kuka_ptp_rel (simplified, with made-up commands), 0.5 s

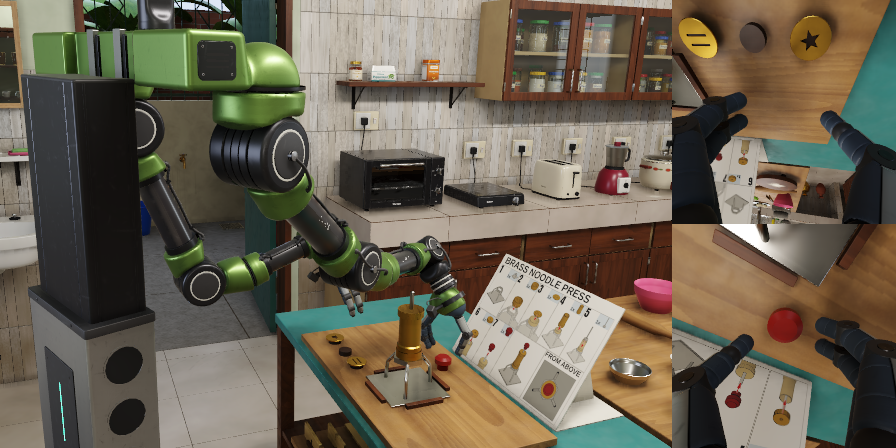R joints -12 41 44 -40 -88 -86, 697 -157 82, 0 0 -100, -19 98 0, 60, tips 0 -39 145, 12 38 146, -12 38 146. L joints -16 15 94 -30 -85 -99, 623 101 132, 24 -23 -94, 48 87 -9, 72, tips 0 45 145, 12 -44 147, -12 -44 147. Torso joints 683. Base. Camera -526 -1037 774, 67 70 -25, 73 -69 2

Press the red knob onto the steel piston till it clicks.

R: PTP_REL {A1 -0.09, A2 2.27, A3 -8.85, A4 -0.57, A5 5.26, A6 4.31}
R: GRIP(42.6)
R: SET_thumb({thumb_x 0.0, thumb_y 6.8, thumb_z 0.1})
R: SET_index({index_x 0.0, index_y -6.2, index_z 0.1})
R: SET_middle({middle_x 0.0, middle_y -5.2, middle_z 0.1})
L: PTP_REL {A1 -0.01, A2 -0.03, A3 0.06, A4 -0.01, A5 -0.02, A6 0.00}
L: GRIP(72.1)
